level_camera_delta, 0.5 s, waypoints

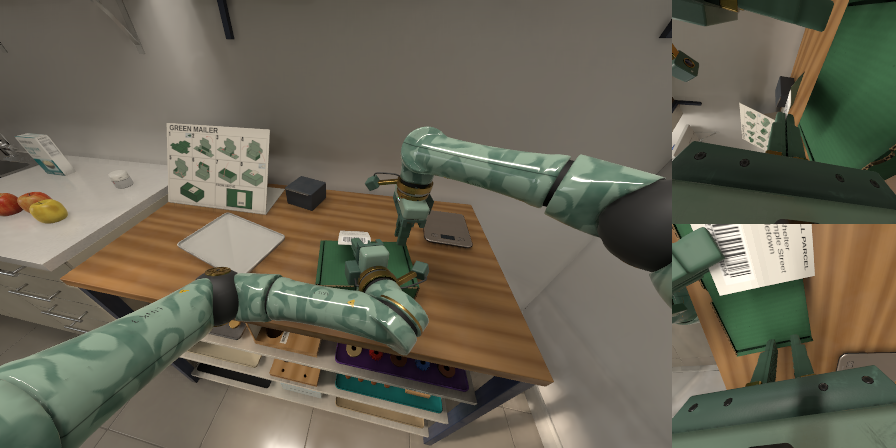R 157 366 404, -2 100 0, 4 0 100, 20. L 46 357 367, -19 21 96, -2 98 -21, 0. Base. Head 11 39. Camera 502, 0 63 78, 100 0 0

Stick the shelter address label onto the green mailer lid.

R500500500 L524502474500496500499 B500500500 E499500
